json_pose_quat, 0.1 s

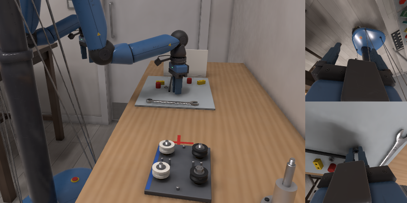R 453 -306 25, 0 0 -100, -31 -95 0, 16. L 276 250 87, 0 0 -100, 0 -100 0, 94. Base. Camera -268 -1132 427, 54 75 -38, 81 -58 0
{"right": {"position": [0.453, -0.306, 0.025], "rotation": [0.000, -0.988, 0.157, 0.001], "gripper": 0.016}, "left": {"position": [0.276, 0.250, 0.087], "rotation": [0.000, -1.000, 0.000, 0.000], "gripper": 0.094}, "base": [0.000, 0.000, 0.000]}

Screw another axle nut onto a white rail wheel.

{"right": {"position": [0.449, -0.311, 0.057], "rotation": [0.000, -0.990, 0.142, 0.000], "gripper": 0.000}}
